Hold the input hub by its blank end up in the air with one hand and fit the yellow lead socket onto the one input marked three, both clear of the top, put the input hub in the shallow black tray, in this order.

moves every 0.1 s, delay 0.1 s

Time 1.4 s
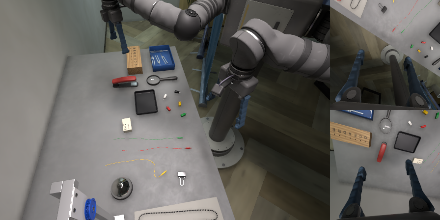C552 R447620441500600500553500415124e518578404 L550623344500600500447500585124e631571329

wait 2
R499500502501501500500
R498499504502501501500
R496498507503503502500
R495496510504504503500
R493495513505505504500
R492493516506506505500e494516503
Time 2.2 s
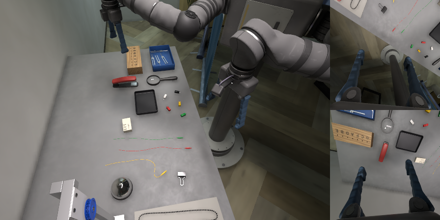C552 R446619444498600504550504413124e518580404 L550623344500600500447500585124e631571329

R490492518508507506500e492520504
R489490520509508507500e492523505
R488488521511509508500e492525505
R488486522512509509500e491527506
R488483522513510510500e491530508
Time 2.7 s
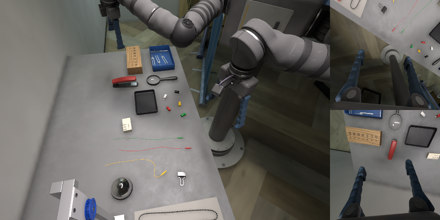C552 R442615451490598516539519410124e514589406 L550623344500600500447500585124e631571329

R488481521514510511500e491533509
R489479519516510513500e492536511
R489477517517509514500e492539512
R490475512518508515500e493541514
R491474508519508517500e493543517
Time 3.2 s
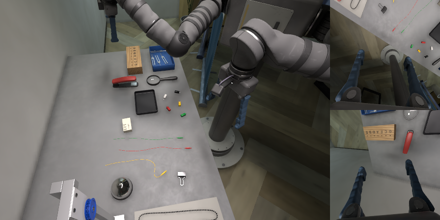C552 R437607460477589539521543412124e511603411 L550623344500600500447500585124e631571329

R493474502520507518500e495545519
R495475496521505519500e496548522
R497476491524503518500e496549526
R499479488528502517500e495551532
R501481490534502515500e492553541
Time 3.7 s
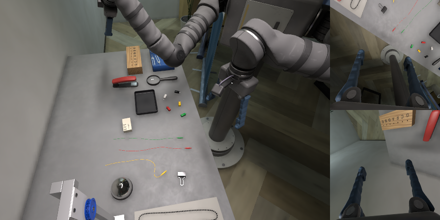C552 R434596459461565565500570429124e509623420 L550623344500600500447500585124e631571329

R504481496545504511500e488555554
R507477505556508505500e482552567
R511473511565514499500e477546578
R515467510570521494500e474535584
R519463502572528491500e473524587
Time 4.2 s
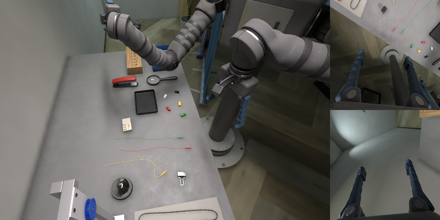C552 R437587459465502594488599493124e502643446 L550623344500600500447500585124e631571328

R522459488573535489500e474513588
R525458468574543487500e475503588
R526461446574552486500e476493587
R524470427571560487500e478485582
R521483415564564492500e481479574
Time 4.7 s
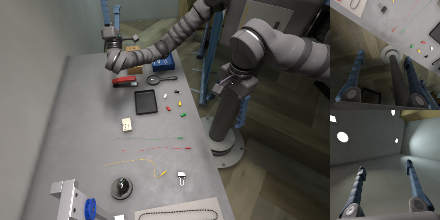C552 R446571449501418557527555579124e492645481 L550623344500600500447500585124e631571328

R516498410558565499500e484475565
R514513408553564507500e485471557
R516530407550565519500e486467552
R527548406547565535500e485462545
R545561411539560555500e483459535
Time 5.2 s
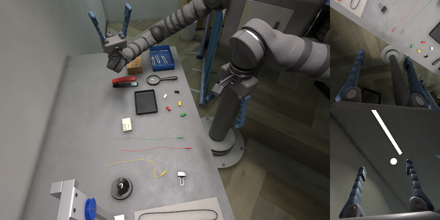C552 R454573412519406471590505543124e486634503 L550623344500600500447500585124e631571329

R560563427527547567500e483461521
R567557447516530571500
R566550465507515568500
R559546476502506564500
R550545483499500560500
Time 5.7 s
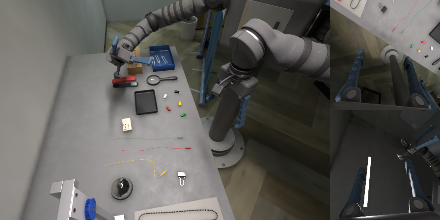C552 R478597387554454429567574504124e481623507 L550623344500600500447500585124e631571329

R541545488498497557500
R530546492498495555500
R520548494498494553500
R509548496498493551500
R500546498498492549500
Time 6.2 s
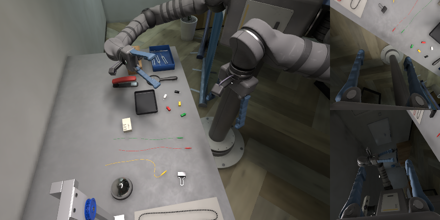C552 R493617383574505433495600502124e477616503 L550623344500600500447500585124e631571329

R491543500498492547500
R484540501498491545500e494487492
R478536501499492542500
R474532502499492540500
R470527502500492538500
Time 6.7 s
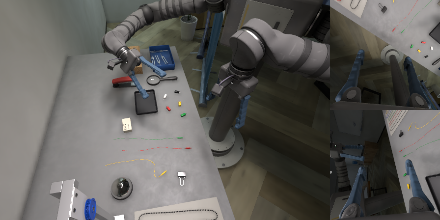C552 R488634382564548440437577494124e474610500 L550623344500600500447500585124e631571329

R467522503501492536500
R466518503501493533500e496490495
R465514504501493530500e497491496
R466510504501494528500e498492496
R468506503502494525500
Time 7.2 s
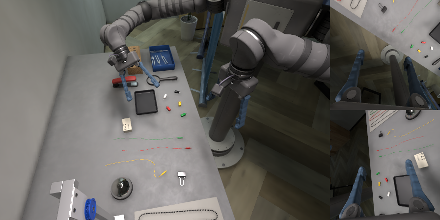C552 R475642384540574446409539486124e473606498 L550623344500600500447500585124e631571329

R470504503502495523500
R472502503502496520500
R475501503502496518500
R479500502502497515500
R482499502501498512500
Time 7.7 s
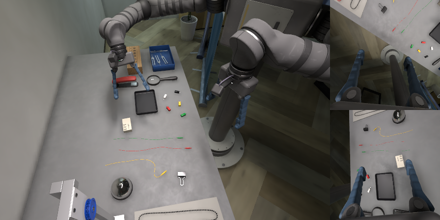C552 R463644385520584450403511480124e472602497 L550623344500600500447500585124e631571329

R486499502501498509500
R490498501501499507500
R494499500
hold
hold
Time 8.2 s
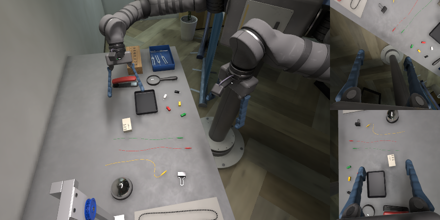C552 R458643385512587451403500478124e472601497 L550623344500600500447500585124e631571329

hold
hold
R499504500500500500495 L491508495499499502491
R497508499500500500487 L481516489497499504477
R496513498 L468527482495498507500
R495516497500500500477 L460534477494498508462
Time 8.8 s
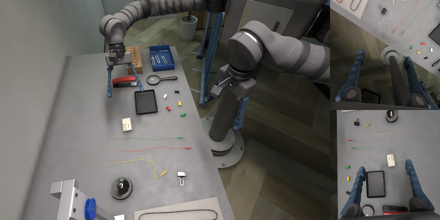C552 R458645385511587451403500478124e472602496 L546625342498600498446500584119e628575329

R494519497 L455538474493497510500
R492522497500500500477 L452540472492497510485
R491524496 L451540471492496511500
R492526496500500500489 L451541471492497511484
R492526496 L452540472492497512500
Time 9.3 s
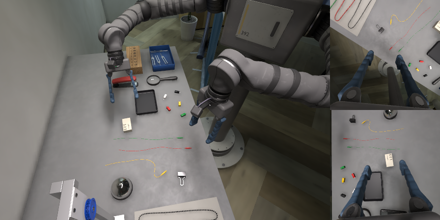C552 R455653384511587452403500477085e472605494 L528641331486598489443501582066e618590333

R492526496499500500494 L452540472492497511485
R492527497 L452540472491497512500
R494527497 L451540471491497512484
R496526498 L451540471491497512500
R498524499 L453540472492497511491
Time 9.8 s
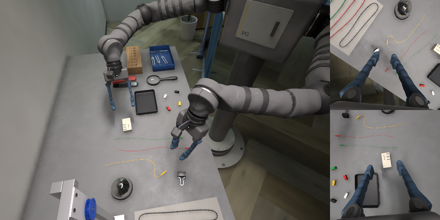C552 R452663382512586451403500477073e473608493 L510656321474594480440501580027e610600339

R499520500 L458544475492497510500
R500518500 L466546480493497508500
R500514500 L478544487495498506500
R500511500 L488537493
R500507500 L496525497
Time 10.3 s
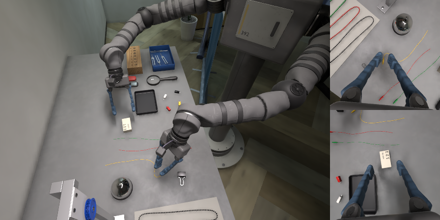C552 R451672382512586451403500477073e474612492 L494675312464588470436500577018e597610352

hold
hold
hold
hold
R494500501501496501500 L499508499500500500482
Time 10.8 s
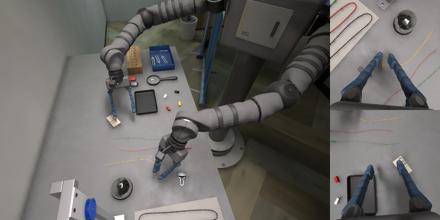C552 R451673382512586451403500477073e474613492 L493680311463588469436500577018e597611353

R487500502502491502500 L499515498
R478500504504485502500 L499519498
R472501505505482502500 L499517498
R469500505505479502500 L500512499
R467500505505478503500 L500509499
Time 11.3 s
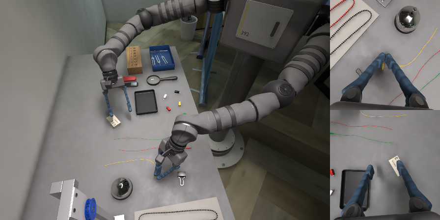C552 R444673383517589457408499462073e473610483 L493685310463588469436500577000e595613356

R468500505505478503500 L500505500500500501500
R469500505505479503500 L500504501
R474500504504483503500
R479499503503486503500 L500502500
R487499502
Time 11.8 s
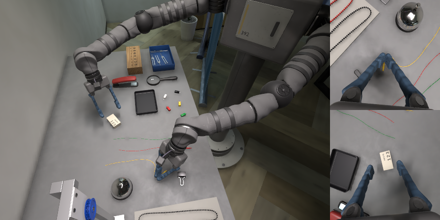C552 R432674385525591468422500437073e474604463 L493687310462587469436500577000e595614356

hold
R498500501
hold
R500500500501500500500
hold
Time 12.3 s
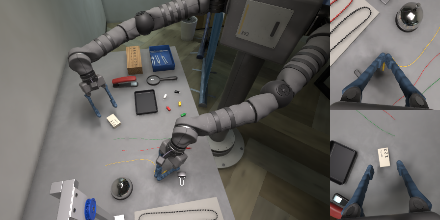C552 R430673386526592471426499433073e475603460 L493687310462587469436500577000e595614356

hold
hold
hold
R501510499498500498495 L503502503501500499500
R502519498496501497491 L507503506502500497500
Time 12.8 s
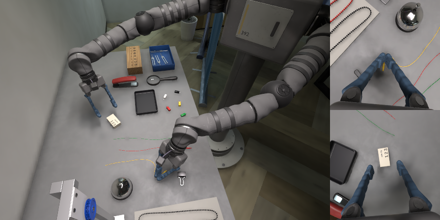C552 R430674386526592471426500433073e475603459 L493687310462587469436500577000e595614356

R503526497495502496500 L511503509503501496500
R504526495496502496489 L514504511504501495500
R505524495 L517504513505501494500
R505519493 L519504515506501493500
R504513496499500500500 L521504516506502493500
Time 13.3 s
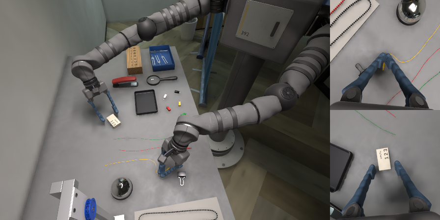C552 R431684384530589466425500434060e479608453 L498687315468591474437500578000e599615353

R502508497499500500496 L521504517506504492500
L520504517505508493500e511501490
R500501499500500500460 L520504517505513492500
R500500499500500500460 L520505516505517492500
R500500500500500500460 L522505515505518492500
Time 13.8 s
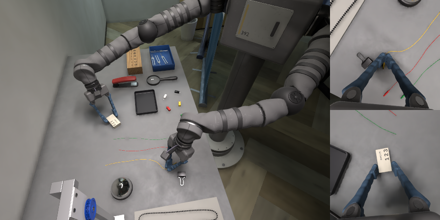C552 R432686383530589466425500434039e479609452 L505687321474595484447500585000e604616349

L523505515505519491500
R500500500 L523506514504518491500
L525506512503516491500
L524506511503512492500
L526506509503507492500
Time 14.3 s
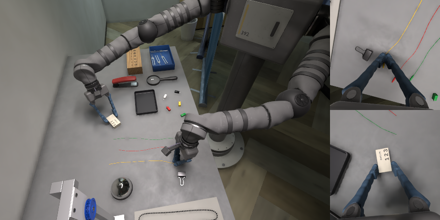C552 R432686383530589465425500434038e479609453 L514688326483598494468500595000e607616346

L526506508503504491500
L526506507503501492500
L525506507502501493500
L519505505
L513506503
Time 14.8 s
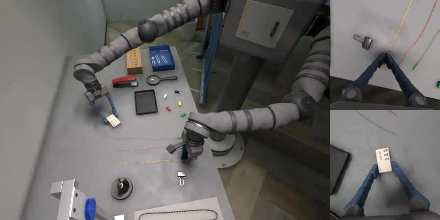C552 R432686383530589465425500434038e479609452 L523688329491600497471500596000e611616344

hold
hold
hold
hold
R501495500 L501502500501499499500
R502489501 L499500499
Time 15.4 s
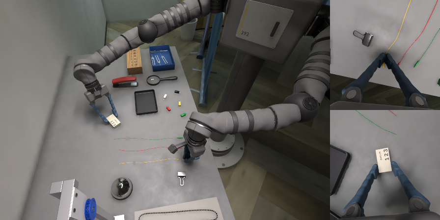C552 R432686383530589466425500434038e479609453 L524688330492600498472500596000e611616344

R503483502 L497499499
R504479502500500500500 L495500499500499500500
R506474502 L495501499
R509471501500499499500 L497502499
R513471500500498499500 L499502499
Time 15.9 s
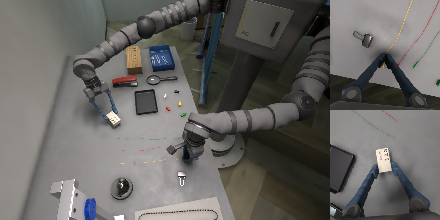C552 R434678384529589466425500434038e475606462 L522688329493600499470499595000e609616345

R519473497500496498500 L500503499
R524478494500495497500 L504503501
R527482492500494496500 L508503503
R530486491501493496500 L514503504
R531487490501493496500 L518503505
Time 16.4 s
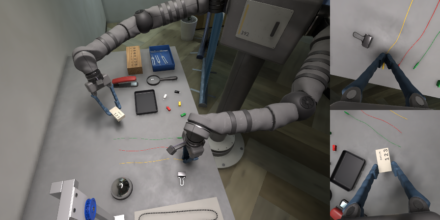C552 R442668382534588468429502430038e474604466 L523688330493600498470500595000e611616344

R532488490501493496500e501501495 L522503506500500499500
R531489489501493496500 L524503507501500497500
R531489490501492496500 L525503508501500496500
R531489489500492496500 L525504508502500495500
R531488489500492496500 L525504508502500495500
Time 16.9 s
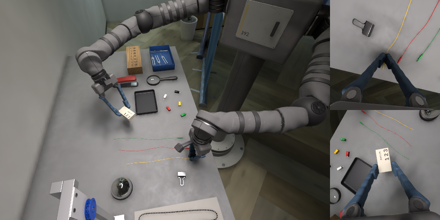C552 R455663378541587473436506423038e474603465 L532688332495600498470500595000e619618339

R532489489500493495500 L525504507502499495500
R532488490501493495500 L523503506501495497500e516498491
R532488490501493496500 L521503505501491498500
R531488490501493496500 L517503503501484499500
R531488489500492496500 L514503502501480499500
